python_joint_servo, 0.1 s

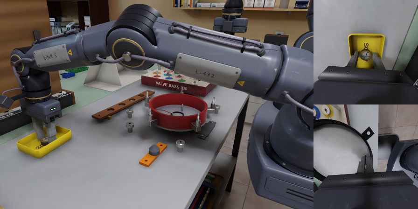R joints 9 0 19 119 -22 67 -70, 332 -223 216, -1 -1 -100, -100 0 1, 3. L joints 13 73 7 28 -28 75 -95, 686 330 22, 3 1 -100, 100 0 3, 43. Torso joints 498. Base. Camera 142 644 369, 45 -80 -40, -87 -50 1
right.servo_j([0.150, 0.007, 0.323, 2.070, -0.385, 1.162, -1.225])
right.gripper.move(0.003)
left.servo_j([0.220, 1.272, 0.130, 0.492, -0.491, 1.311, -1.656])
left.gripper.move(0.043)
torso.move(0.498)
base.move(0.000, 0.000, 0.000)

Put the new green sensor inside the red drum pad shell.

right.servo_j([0.150, 0.002, 0.323, 2.073, -0.385, 1.158, -1.225])
right.gripper.move(0.000)
left.servo_j([0.217, 1.267, 0.130, 0.488, -0.490, 1.320, -1.657])
left.gripper.move(0.049)
